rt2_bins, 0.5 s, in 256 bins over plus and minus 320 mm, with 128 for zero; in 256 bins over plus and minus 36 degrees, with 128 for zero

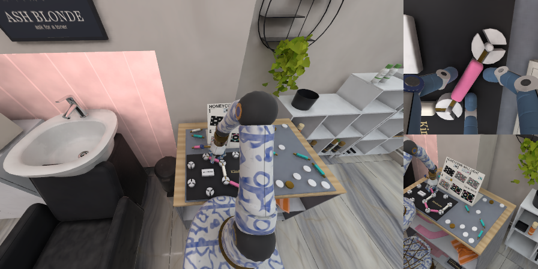R 473 34 35, 0 10 -99, 87 -49 -5, 39, tips 0 -29 147, 23 14 146, -23 14 146. Base. Head -4 47. Camera 19 145 748, 68 -5 -73, -7 -100 0

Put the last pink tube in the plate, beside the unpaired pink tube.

0 137 140 146 123 125 153 181 128 128 128 128 128 128 128 128 128 128 128 128 128 128
